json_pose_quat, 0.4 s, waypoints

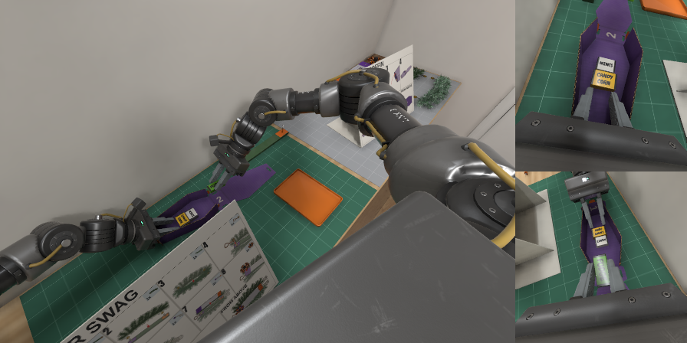R 543 -148 968, -6 67 -74, 100 9 0, 23. L 530 25 879, 9 -72 -69, -99 -11 0, 30. Base. Head -31 51. Camera 114 -39 1549, 54 -33 -78, -52 -85 0
{"right": {"position": [0.543, -0.148, 0.968], "rotation": [0.266, -0.629, -0.689, -0.244], "gripper": 0.023}, "left": {"position": [0.530, 0.025, 0.879], "rotation": [0.260, 0.686, -0.613, 0.295], "gripper": 0.030}, "base": [0.000, 0.000, 0.000], "head": [-0.550, 0.891]}

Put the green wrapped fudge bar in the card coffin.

{"right": {"position": [0.549, -0.135, 0.963], "rotation": [0.266, -0.624, -0.695, -0.239], "gripper": 0.018}, "left": {"position": [0.529, 0.027, 0.870], "rotation": [0.255, 0.689, -0.614, 0.288]}}
